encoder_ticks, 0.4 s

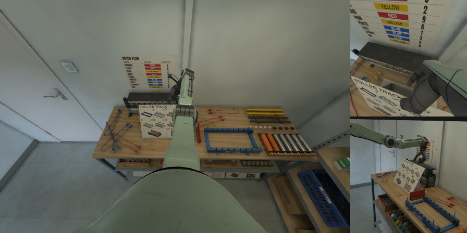R joints 4 61 34 24 -88 10, 798 81 288, -47 45 -76, 86 5 -50, 24, tips 19 26 148, 20 86 150, 8 53 90, -14 49 80. Torso joints 824. Base. Head 2 51. Camera 106 4 948, 63 3 -78, 4 -100 0
2090,2740,2438,2316,1050,2159,24,19,26,148,20,86,150,8,53,90,-14,49,80,824,0,0,2048,2075,2628

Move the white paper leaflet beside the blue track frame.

2088,2721,2467,2316,1043,2166,24,19,25,149,19,86,150,8,53,90,-14,49,80,824,0,0,2048,2075,2628
